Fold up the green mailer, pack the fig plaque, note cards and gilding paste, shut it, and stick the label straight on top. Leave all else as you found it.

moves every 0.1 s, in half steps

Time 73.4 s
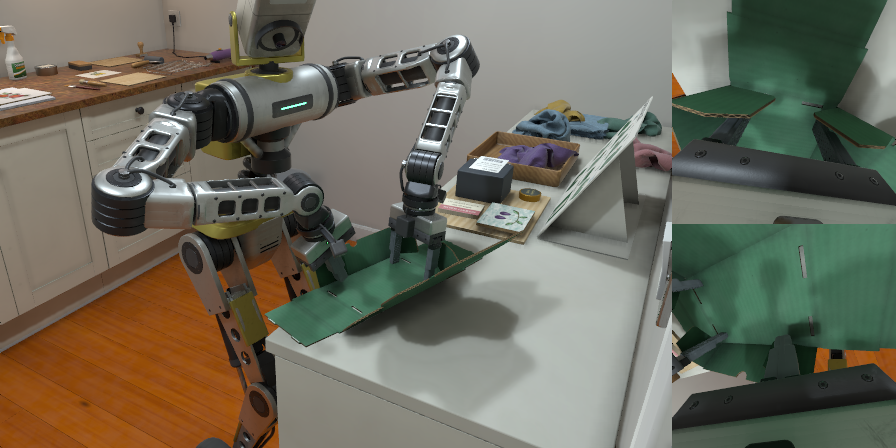C525 R500642498533591527431542442000e418582451 L536646510494600495563500422085e561551568

R493502516
R500500500
R516496475
R531490448
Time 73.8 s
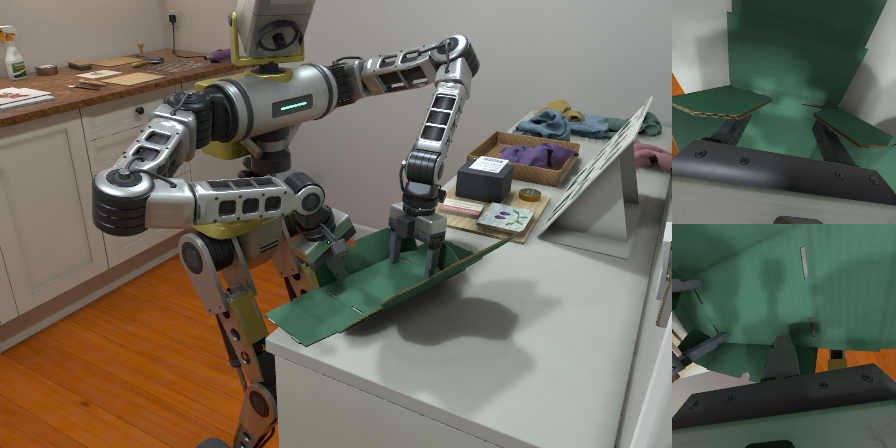C525 R501641495533590527431543442000e418582451 L536646510494600495563500422085e561551568

R527486428500500502500
R511486419
R478486415
R448486414499502496500
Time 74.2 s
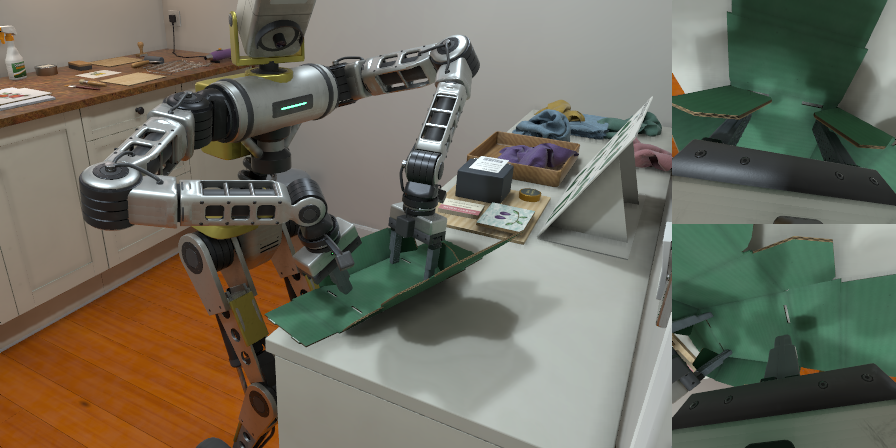C525 R500638478532591527430542442000e414580451 L536646510494600495563500422085e561551568

R439490412495504485500
R452496405494506477500
R484504403499508474500
R521508403507510474500e489500504
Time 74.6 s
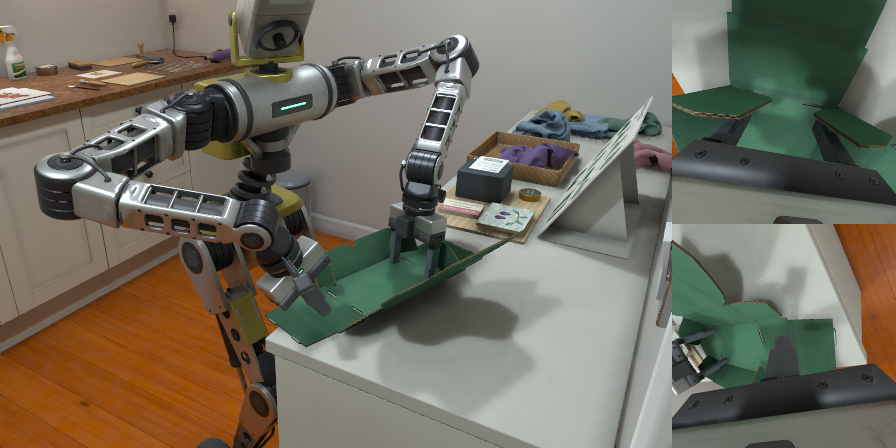C525 R493637458549584524436553445000e397578456 L536646510494600495563500422085e561551568

R551512413514510477500
R573514432517510483500
R582520479514506489500
R574522525
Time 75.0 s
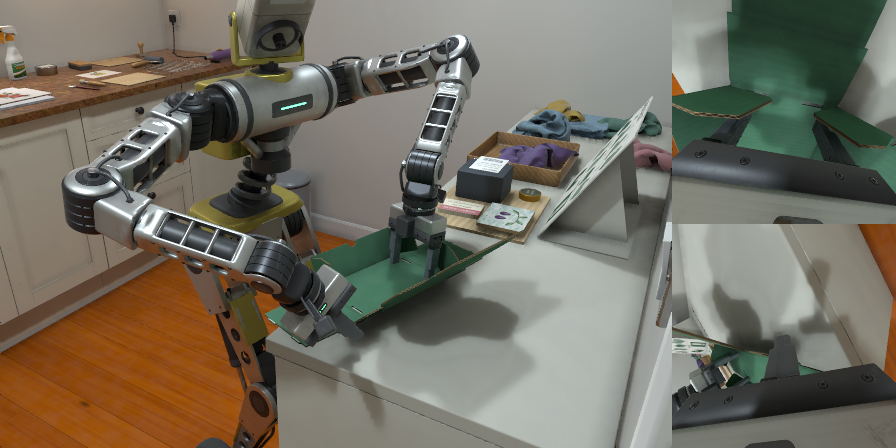C525 R508641448559575530440566455000e407582453 L536646510494600495563500422085e561550568

R529516558
R480506571
R455500577
R455506590499498504500
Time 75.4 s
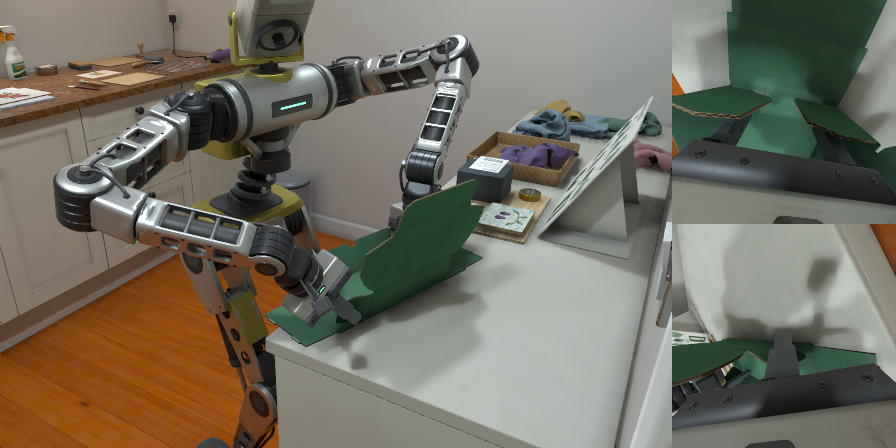C525 R504641462559575529439565455000e404582454 L536646510494600495563500422085e561551568

R480512589484492515500e498486498
R506502574472486523500e546482483
R527500558479490518500e564494482
R540500541491496508500
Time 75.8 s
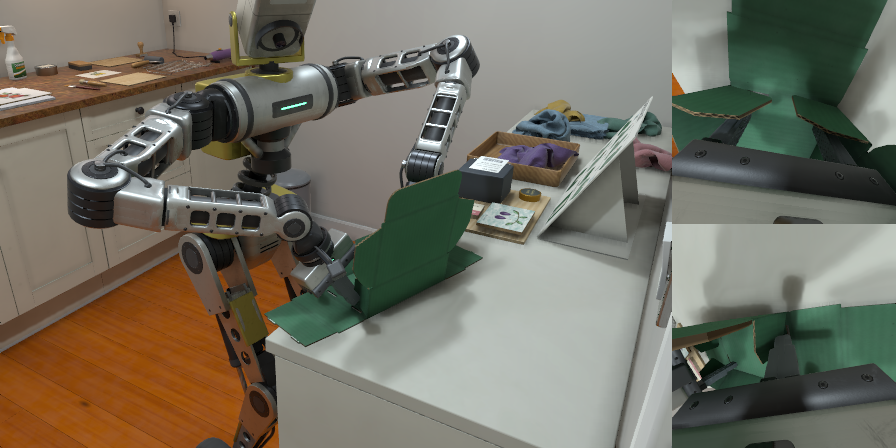C525 R507641477548585521436551442000e409580452 L536646510494600495563500422085e561551568

R551504523
R558506504
R554506484
R542504474
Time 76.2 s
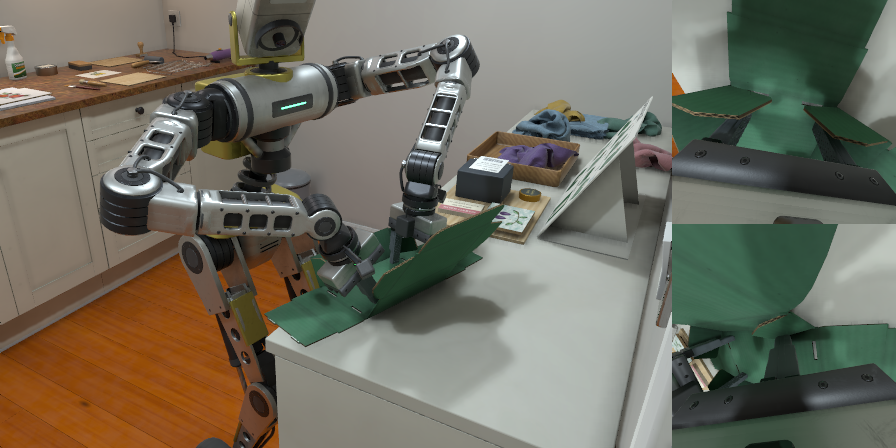C525 R518642477548585521436550442000e421582450 L536646510494600495563500422085e561550568

R523502480
R505502493500500502500
R475496521503496508500
R451490546505492515500
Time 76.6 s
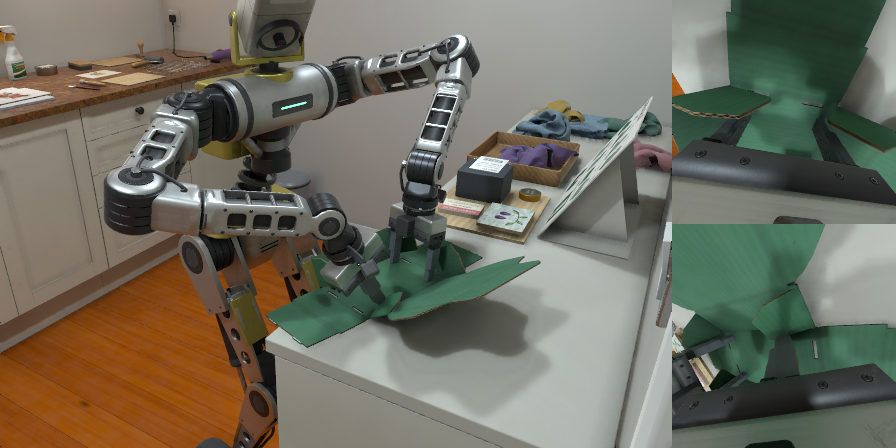C525 R515641478544587523435549441000e423582450 L536646510494600495563500422085e561550568

R446486551506494521500
R450480540506498523500
R447462502503500518500
R441448464496502513500
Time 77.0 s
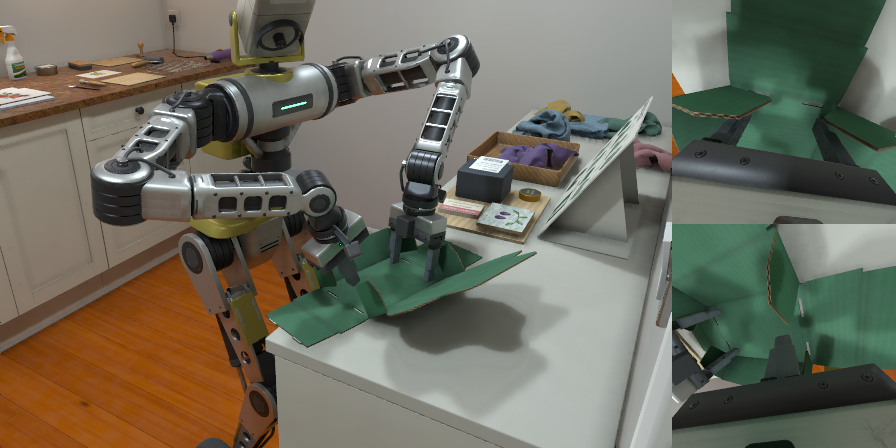C525 R504635483532591526430541442000e419578450 L536646510494600495563500422085e561550568

R426464438491504516500e438470507
R412492429488510523500e437476512
R407514426487524527500
R408524430487536529500
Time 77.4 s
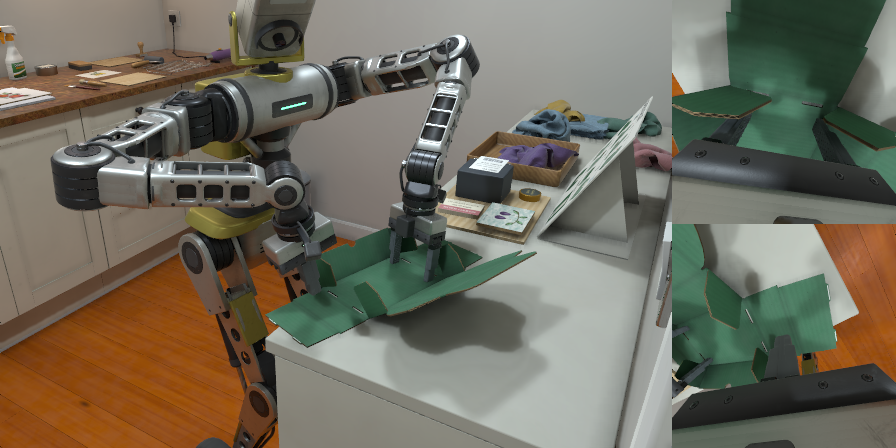C525 R485633468519597514417523449000e405573452 L536646510494600495563500422085e561551568

R415532434485538531500
R426538440481534532500
R447540455479522530500
R468538469478510526500
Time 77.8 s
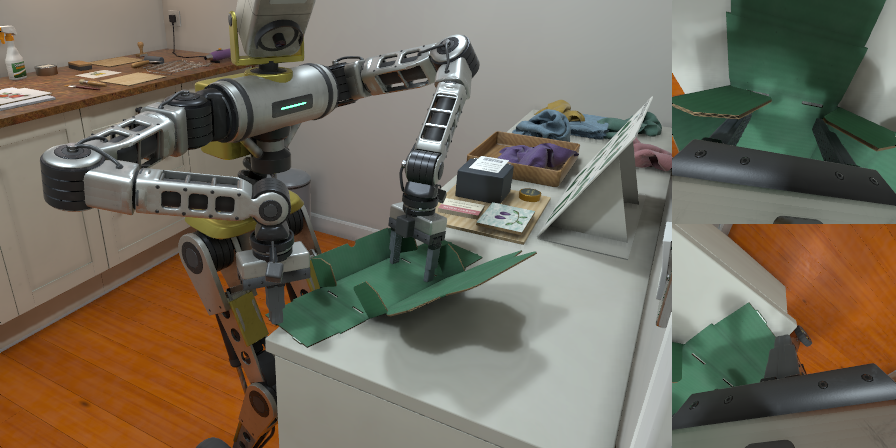C525 R471641457498600499406498466000e400574454 L536646510494600495563500422085e561551568

R487526482487502517500
R497510492495500507500
hold
hold
hold
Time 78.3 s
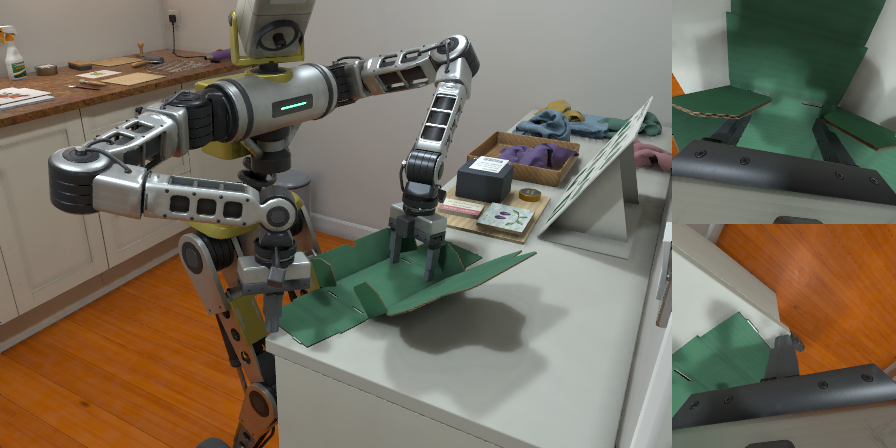C525 R470643456493600495406492466000e403575453 L536646510494600495563500422085e561551568

hold
R502502502
hold
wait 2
R504508499
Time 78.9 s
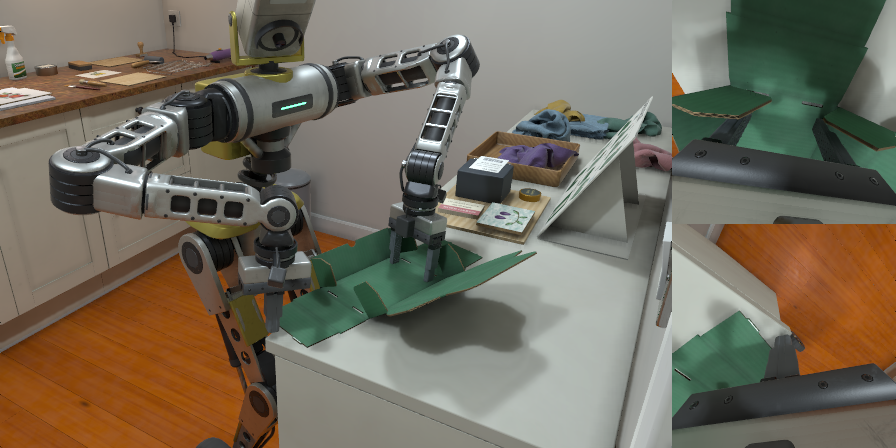C525 R470643456493600495406492466000e403575453 L536646510494600495563500422085e561551568

R508516501
R511520502500498500500
R513518504
R518512511
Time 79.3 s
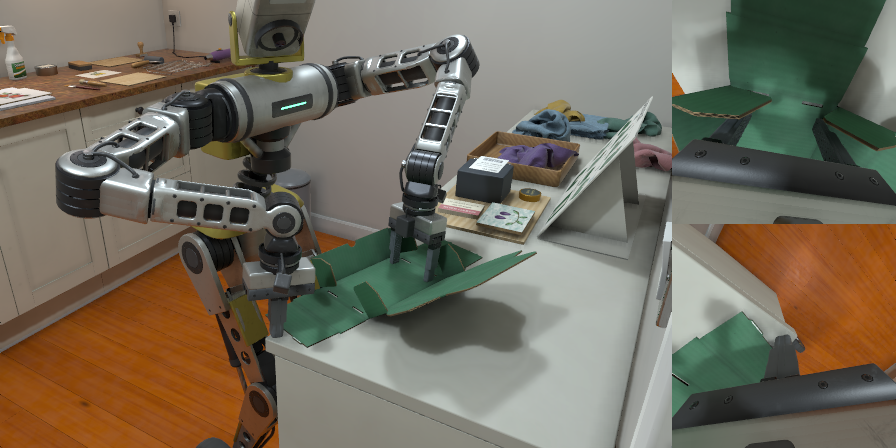C525 R472646456493600494406491466000e406576452 L536646510494600495563500422085e561551568

R526508518
R524502518e521496494
R517496513
R516488511
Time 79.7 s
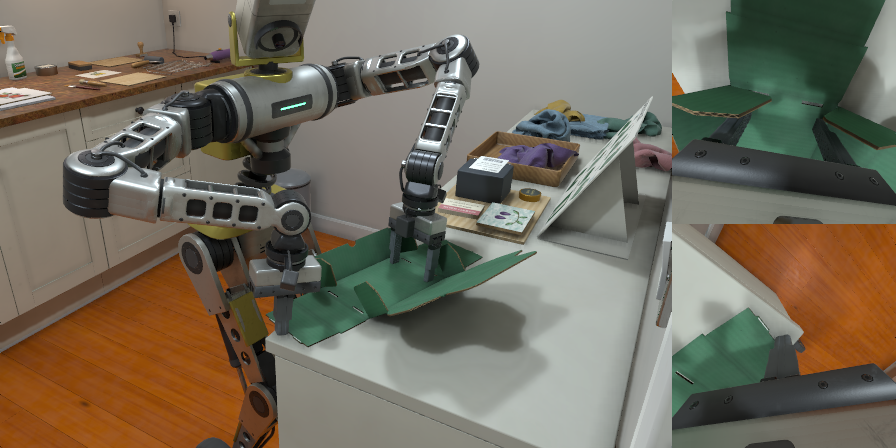C525 R474646458492599493407490466000e409575451 L536646510494600495563500422085e561551568

R514480512
R514476512
R514476512
R517476513508498490500
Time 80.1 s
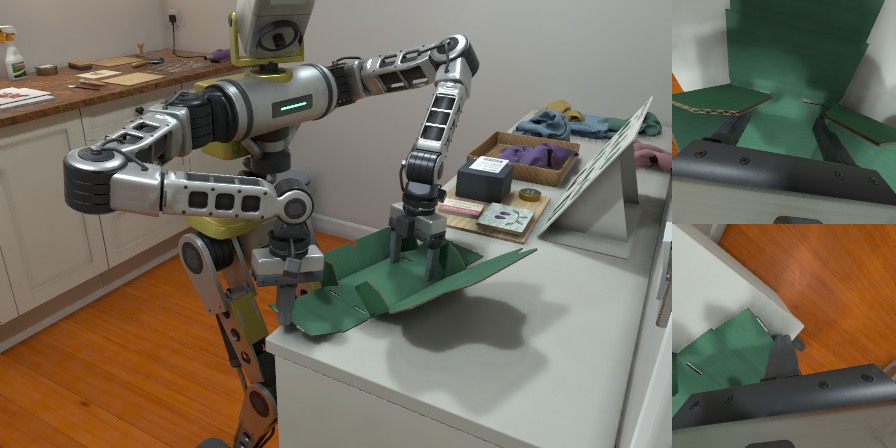C525 R475641459492600494407491466000e409574451 L536646510494600495563500422085e561550568

R519474517515498483500
R522476518522500476500
R522482520527500469500
R523494524530500466500
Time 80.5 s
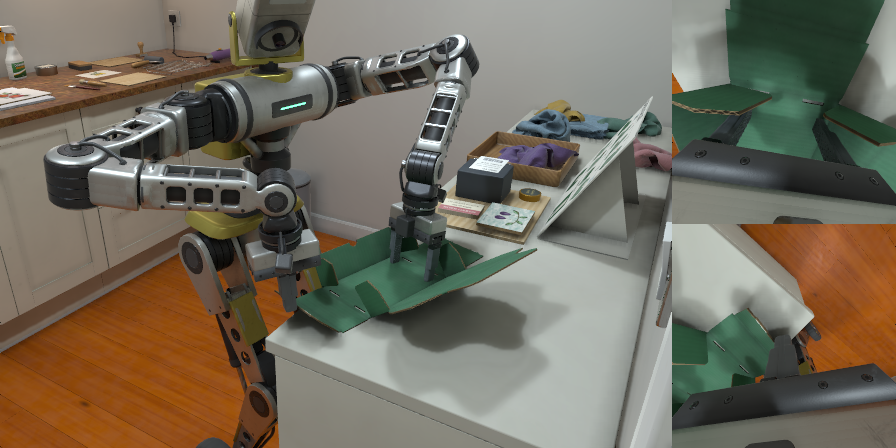C525 R478636461511599509407513466000e402573453 L536646510494600495563500422085e561550568

R522504529532500464500
R521508525530500466500
R520502519525500471500
R521486514510500486500
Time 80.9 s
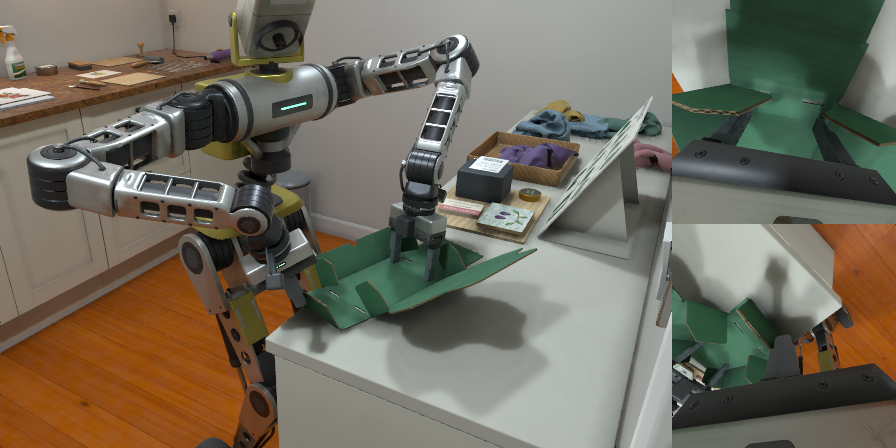C525 R482636466531591527413539471000e394575457 L536646510494600495563500422085e561550568

R523468516496500503500
R538452530483500519500
R550446540477500529500e605472464 Le500502498
R555456543478500524500
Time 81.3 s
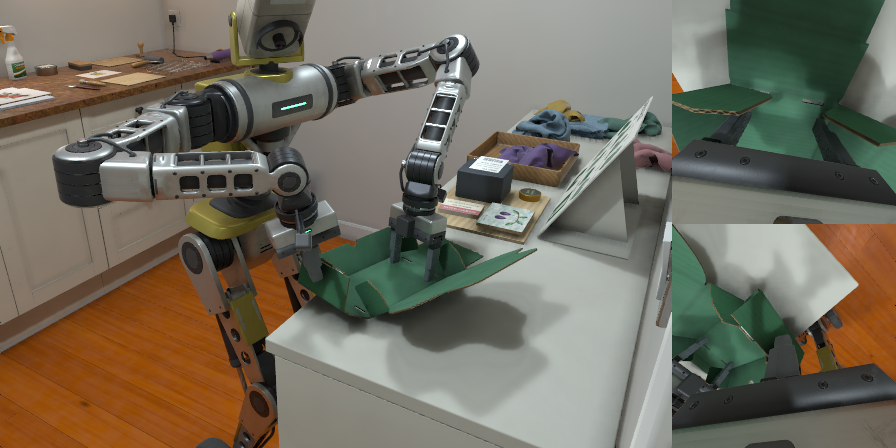C525 R490626473518597516409523466000e406572452 L536646510494600495563500422085e561550568

R545474534486500515500
R506500501500502500500
R463524464512502486500
R442548448522500474500
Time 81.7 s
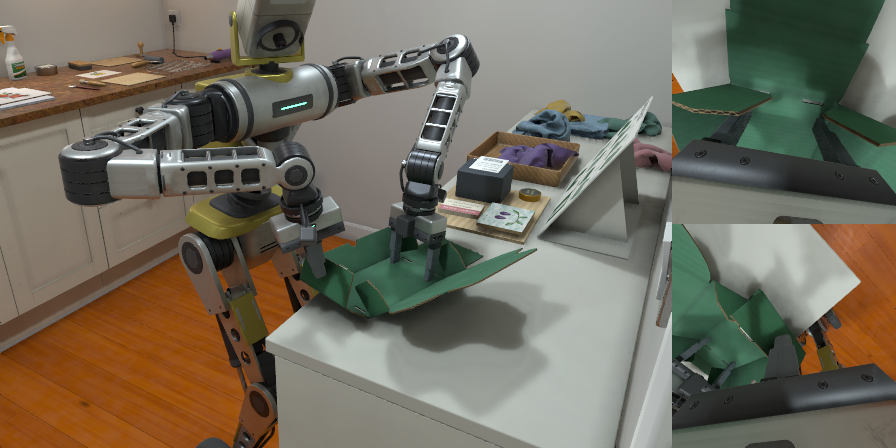C525 R488627471521596519409526468000e409572451 L536646510494600495563500422085e561550568

R444558449525500471500 L497516496496498499500
R451546456517500481500 L498508498496496501500
R458528461 L498496498496494501493
R473512476 L498466500
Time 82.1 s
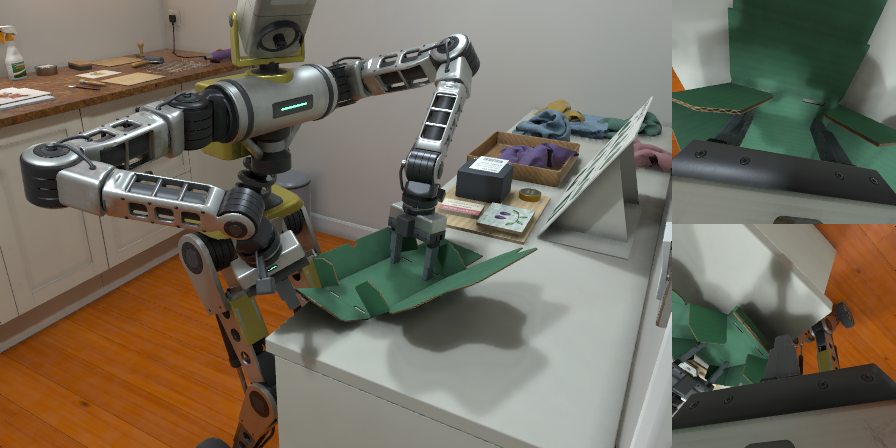C525 R478636463532590528413540471000e391575458 L535645510494600495565500424078e561550568

L500434500
L507414503497500496500
L515414505501500496530
L535446514504500491500
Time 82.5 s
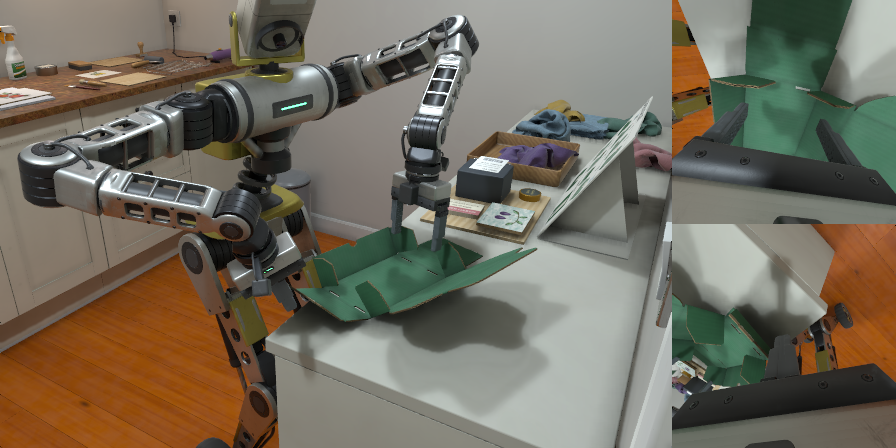C525 R478636462532590528413540471000e390575459 L538627511497600494565498424108e560541575

L549484522505500485500
L536512518504500489500
L513520506
L502516500
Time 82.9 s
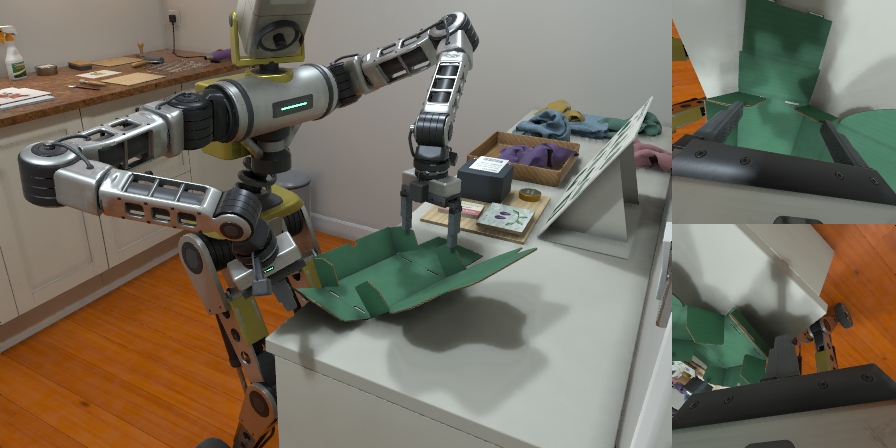C525 R478636462532591528413540471000e390575459 L544629513503600496565495424108e561540577

L498510500500500500491e495498493
L497512505
L493512507500500500481
L492514510502500500500
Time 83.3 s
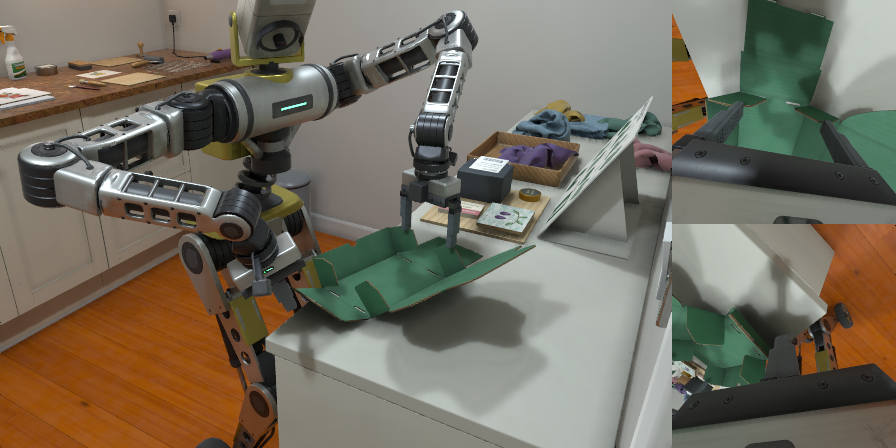C525 R478636462532591528413540471000e390575459 L544629514502600497565496424107e560539576

L490518510502500502468
L492520510502500502500
L493522507502500502470
L497520505
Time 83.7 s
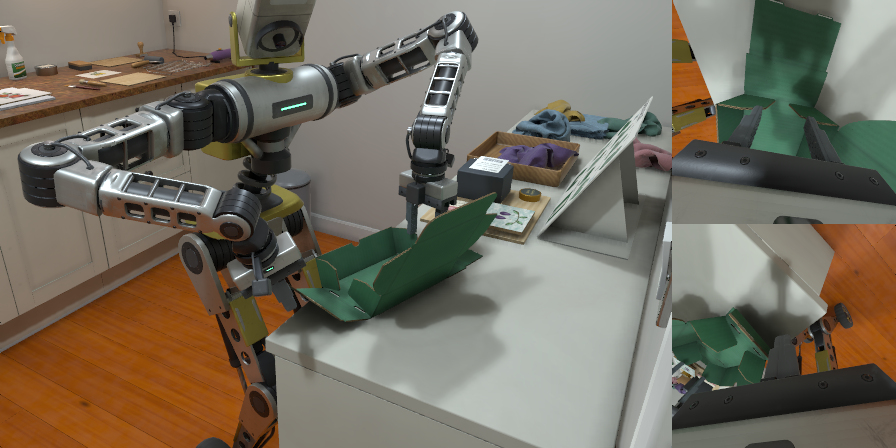C525 R478636462532591528413540471000e390575459 L542630516502600499565498424059e560540576

L498518502500500502486
L498520502
L498518500500500502488
L498520500
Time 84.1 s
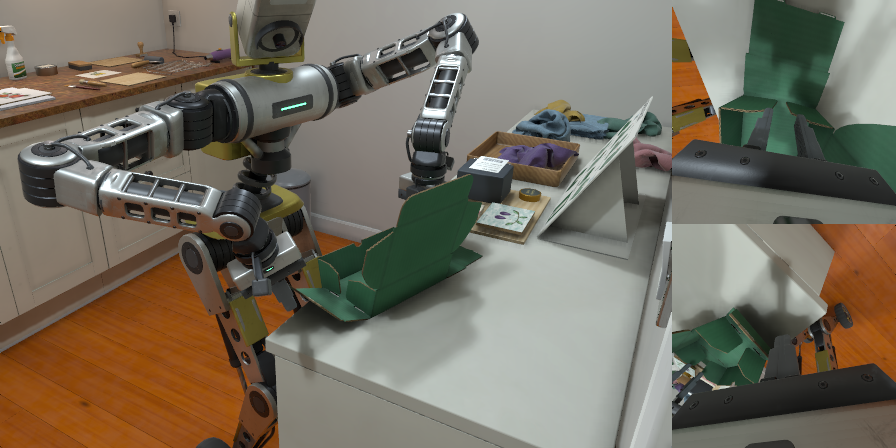C525 R478636462532591528413540471000e390575459 L542632516501600498565498424031e561540576

L498518500502500500490
L498522500
L498520500500502502494
L498522500
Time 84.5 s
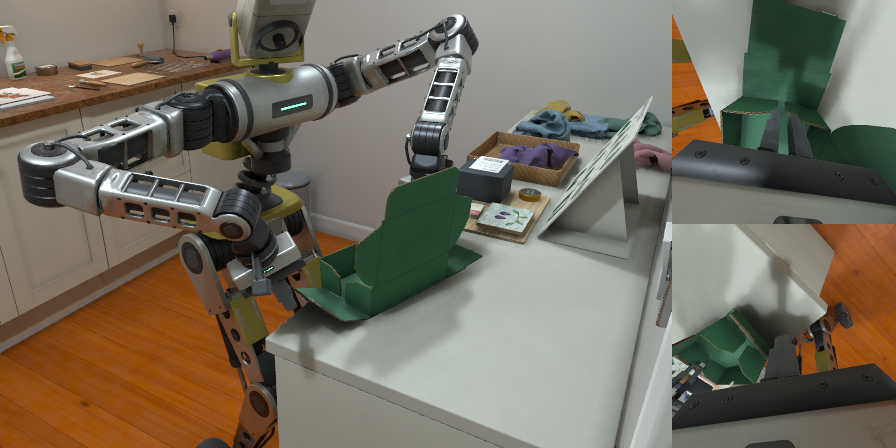C525 R478636462532591528413540471000e390575459 L542633516502600498565498424012e561541575

L500520500
hold
hold
R530488519487490494500 L500520500498500498500
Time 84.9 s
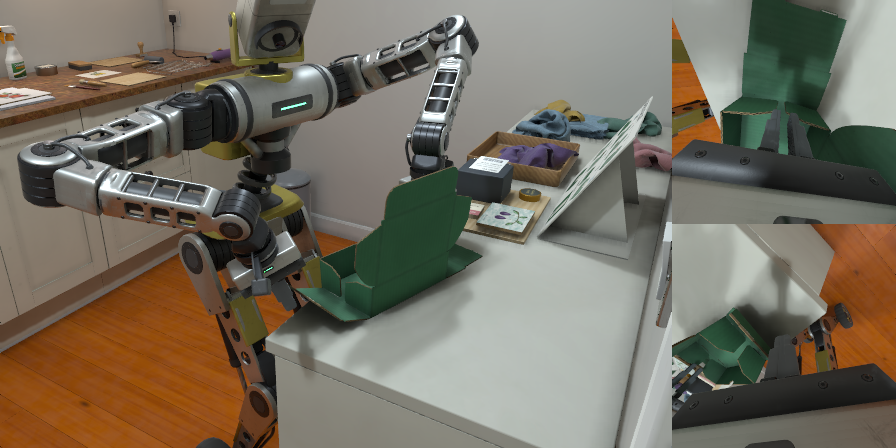C525 R478636463532591527413540470000e390575459 L542633516502600498565497424011e561541575

R554476537474482491510 L500520500495500497500e506510501
R549472534466482494500 L500520500493500497500
R532474519467484498518 L500520500495500497500
R523476514467484500500 L498520500498500498500
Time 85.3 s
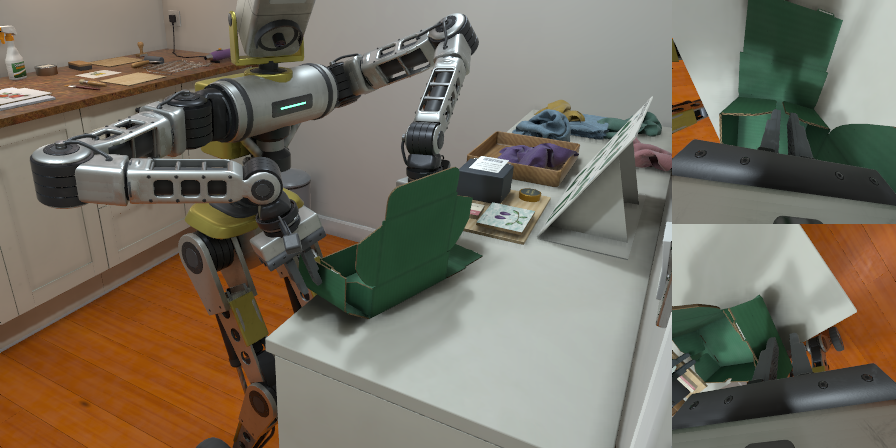C525 R487629469533594509420533449018e396574456 L542634515506600494565491424011e561541576

R520476511466486502511 L498520500
R520478511465490507500e553486480
R524480508461492511511e571482479
R523480506460494514500e584478480
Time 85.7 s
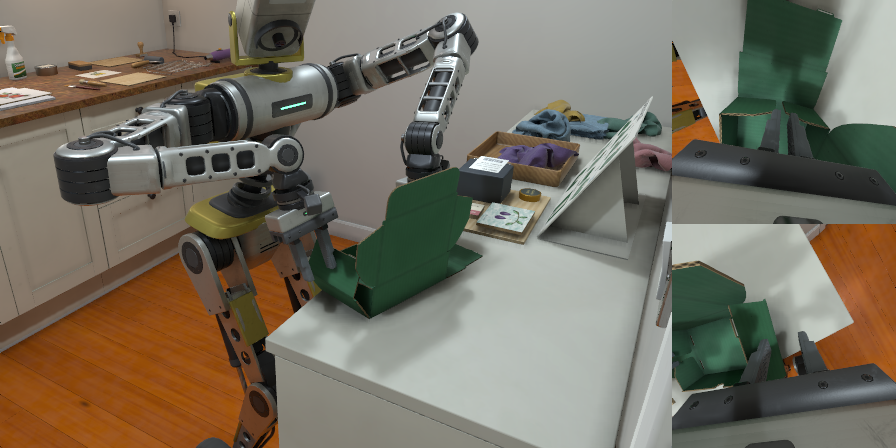C525 R491624471528595485424513437039e407571452 L542634515507600493565490425011e561540576

R526482507461496511511e587482484
R533488516472498505500
R541498525486498499500
R536514520490500492500
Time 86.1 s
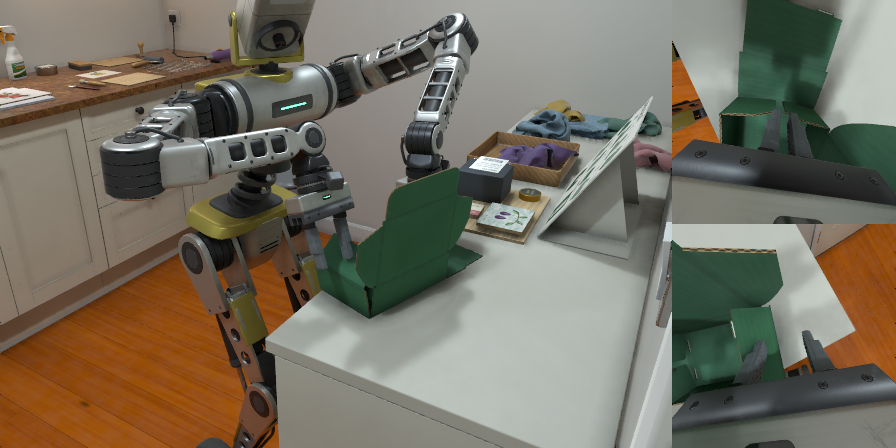C525 R498622476527591469425500434050e424569449 L542634515507600493565490425011e561540576

R530526511488500488500
R523534504483500487500
R520538500481500485500
R520538500481500483500
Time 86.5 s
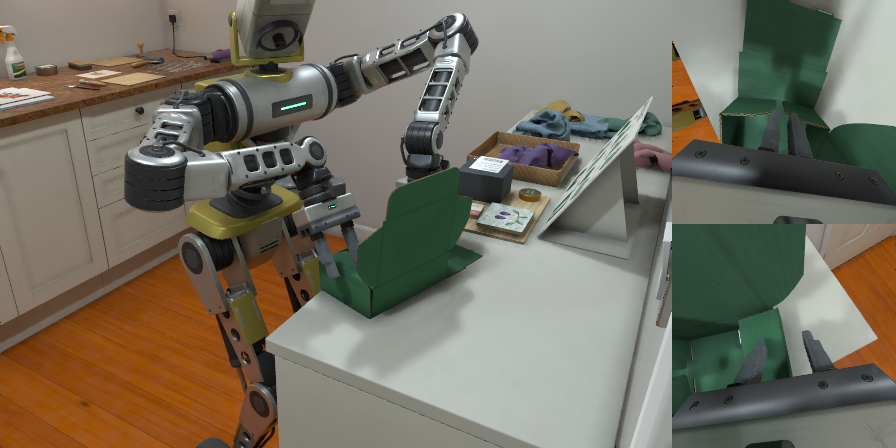C525 R503628477537583458425500434050e432573450 L542634515507600493565490425011e561541576

R523536504481500483495
R521534506483500495500
R515532503485500509487
R504534497490502514500
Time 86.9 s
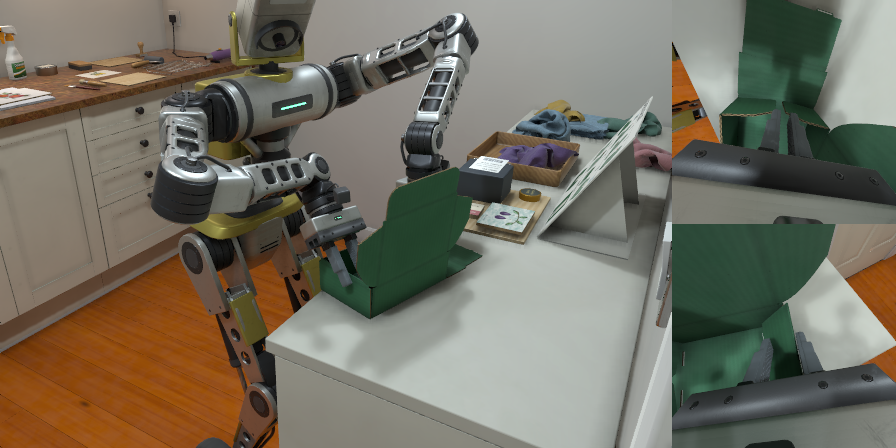C525 R507634479539576448425494434034e441578451 L542634515507600493565490425011e561541576

R499530494494500509491
R494524491497500505500
R490526490499500504495
R487528486
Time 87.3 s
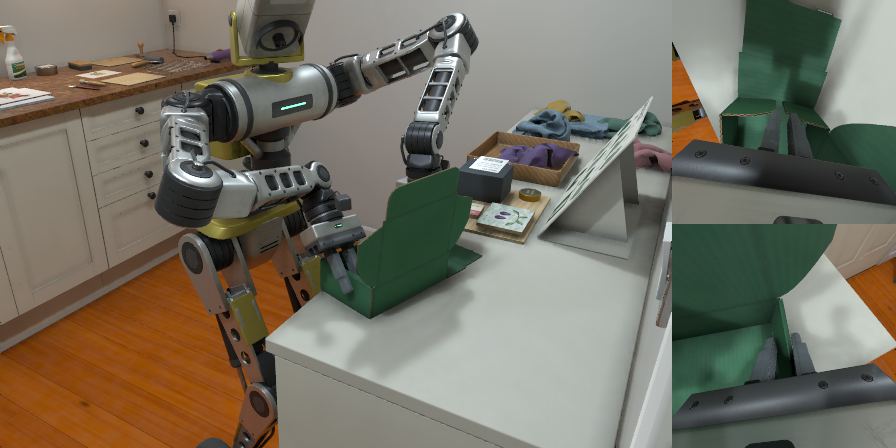C525 R506638478538576447425491434022e442580452 L542634515507600493565490425011e561541576

R489530484499502506500
R491530485
R494530489
R495530493
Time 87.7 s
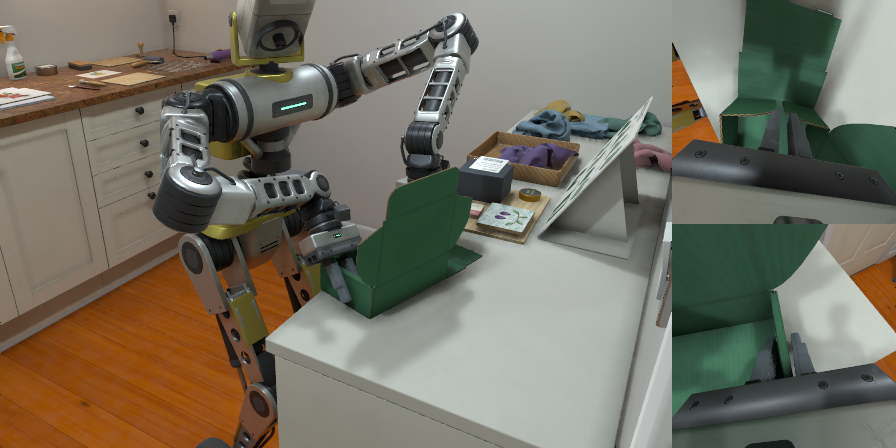C525 R505642477537576446425490434021e442582452 L542634515507600493565490425011e561541576

R495530493499502504496
R494528491497500507500
R494524489493500507500
R489522486490502510500
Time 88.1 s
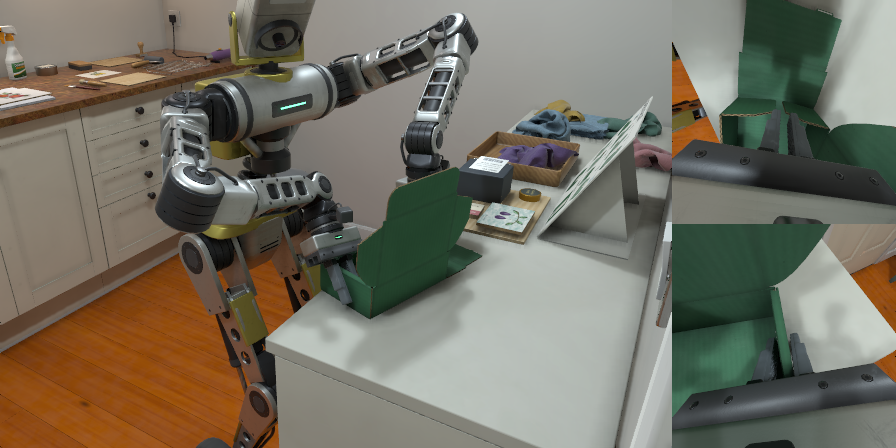C525 R505643477535577446426487434019e443582452 L542634515507600493565490425011e561541576

R489522486488502510500
R489522486488502510500
R489522486488504510500
R489522486
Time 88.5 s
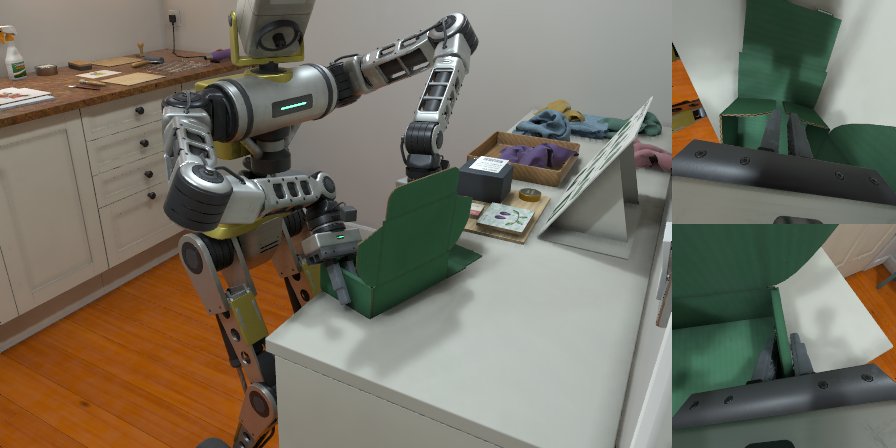C525 R504643476530576442427479435020e445582453 L542634515507600493565490425011e561541576

R492522487494502503500
R497524492502502491500
R501526496511502484500
R504518499513502483503
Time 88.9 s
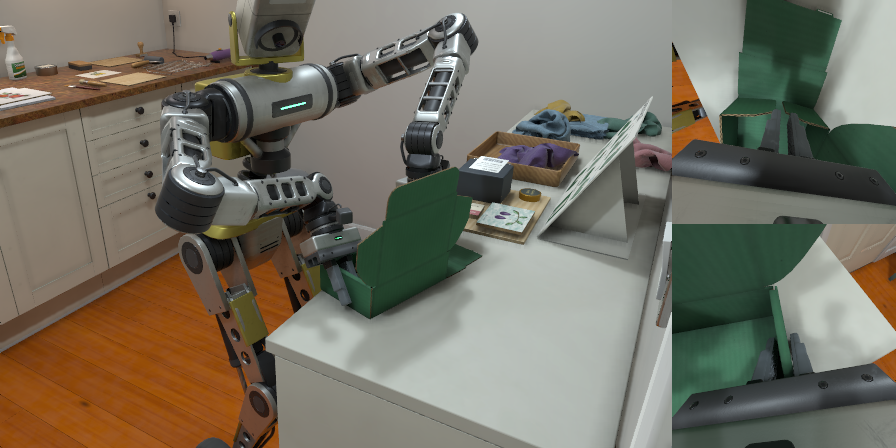C525 R505643477535578448425490435020e442582452 L542634515507600493565490425011e561541576

R504508497508500486500
R503506495
hold
R501508494497500496500
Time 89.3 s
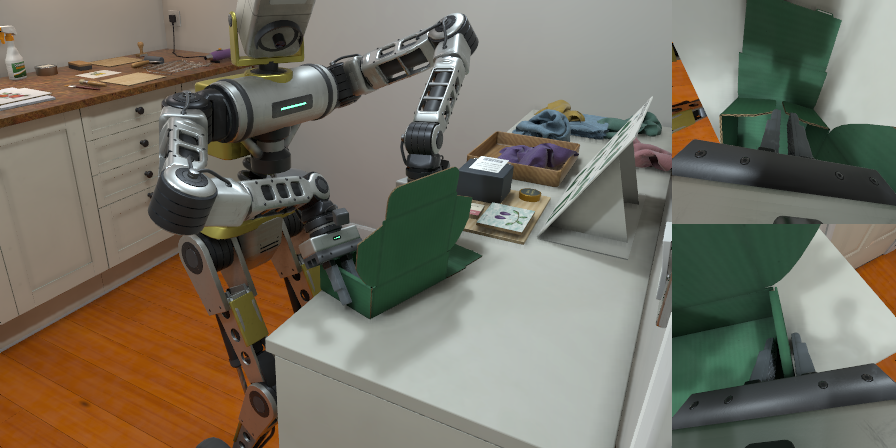C525 R506643477538578450424494435022e440582451 L542634515507600493565490425011e561541576

hold
hold
R499510494
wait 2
R497514496501500496497 L493516497
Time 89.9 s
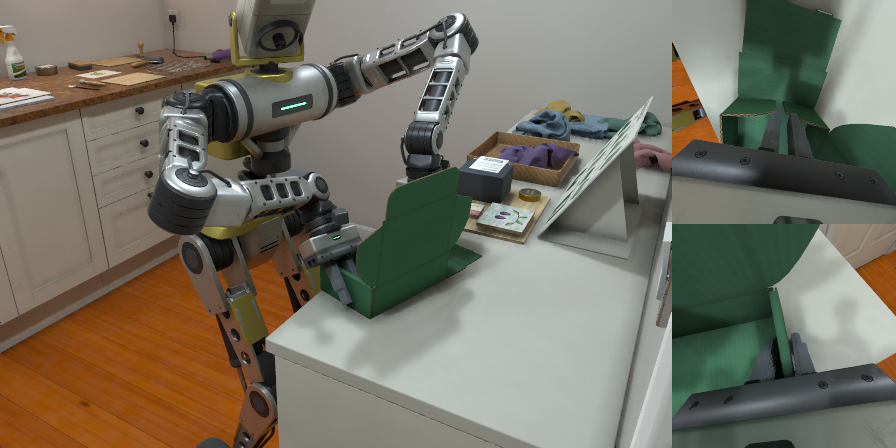C525 R506643477539577450424495435021e440582451 L542634515507600493565490425011e561541576

R497518496504500491500 L489514494
R495520497505498493481 L486514490
R495518495 L486510490
L489496498
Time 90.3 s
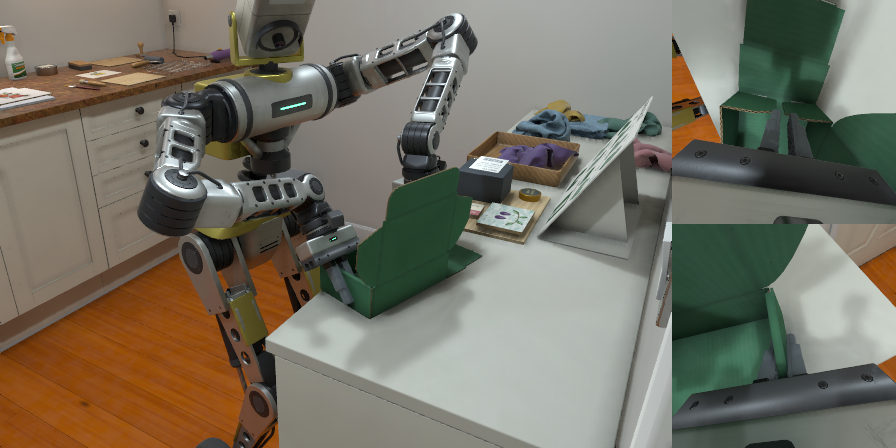C525 R505643477542577452424500434009e436583451 L540633514506600493565491424012e560541574

L500478512503504504488
L527472548507522505500
L557476579512542508500
L567496579512558508500
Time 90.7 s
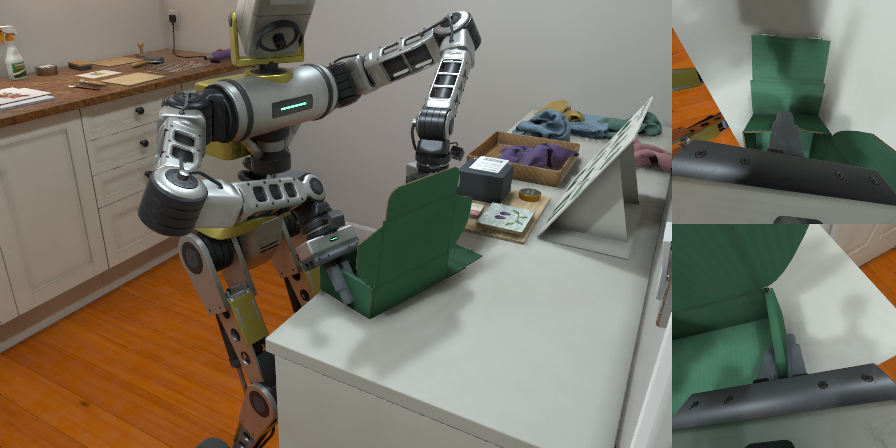C525 R505643477542577452425500434009e436582451 L548628526501600498548498412000e565540586

L564512559507570505500
L561524544504578501500e529546558
L559528536502578500500
L557532534502576498500
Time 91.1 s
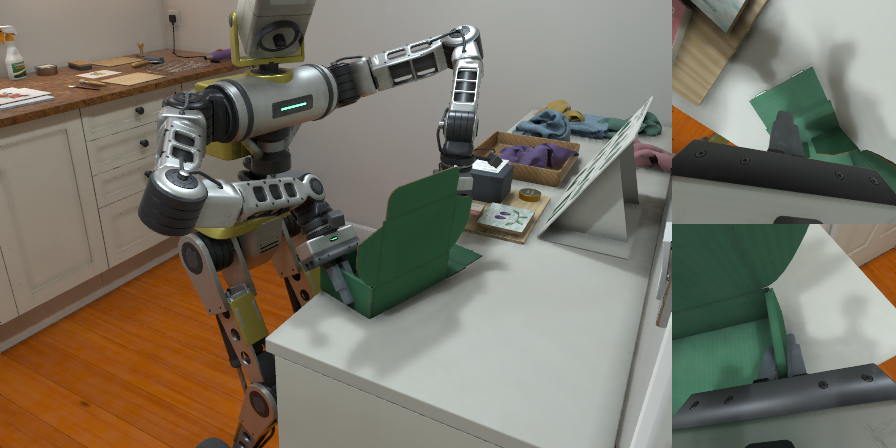C525 R505643477542577452425500434009e436583451 L561633535500600500494500400000e571549599

L555536533505574495500
L552548529509564492500e510536512
L547554522512550490500e510540500
L529536513509528492500
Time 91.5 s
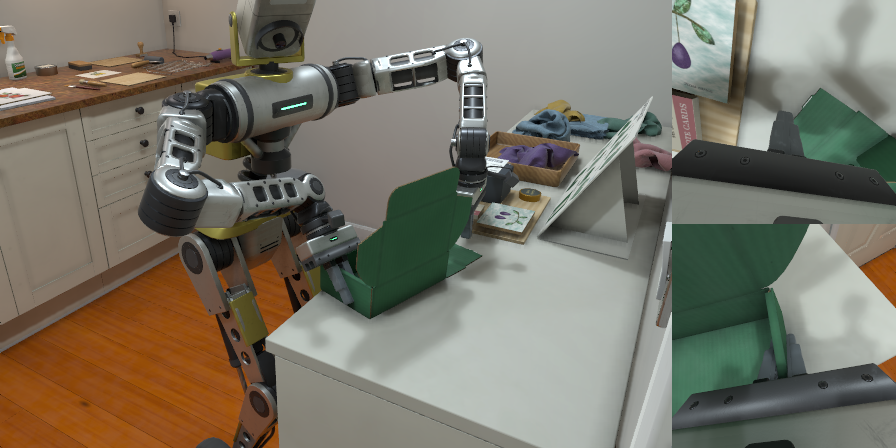C525 R505643477542577452425500434009e436582451 L571643541506600505453508412000e573556603

hold
L500502498
L500502498
hold
L498508498
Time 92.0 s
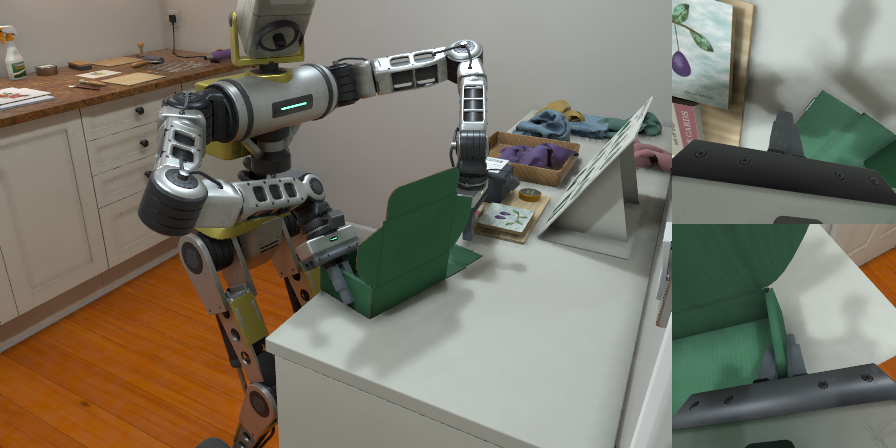C525 R505643477542577452425500434009e436582451 L571643541507600506452508413000e574557603

L493516497
L491522498
L491520496500498500500
L486512488
